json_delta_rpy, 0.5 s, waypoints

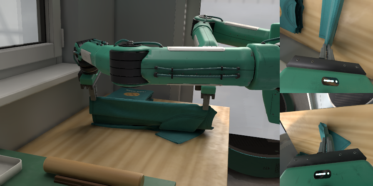R 351 14 891, 11 -34 -93, -32 88 -36, 4. L 763 159 889, 12 -34 -93, -31 88 -36, 3. Base. Camera 45 1070 1219, 47 -84 -26, -87 -50 4

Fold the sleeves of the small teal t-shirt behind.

{"right": {"position": {"x": -6.3, "y": 16.9, "z": -23.0}, "rotation": {"roll": -4.0, "pitch": -1.9, "yaw": 0.0}, "grip": 0.00}, "left": {"position": {"x": -5.6, "y": 17.0, "z": -21.7}, "rotation": {"roll": -3.8, "pitch": -1.7, "yaw": 0.0}, "grip": 0.01}, "base": {"forward": 0.1, "left": 0.3, "turn_left": 0.0}}
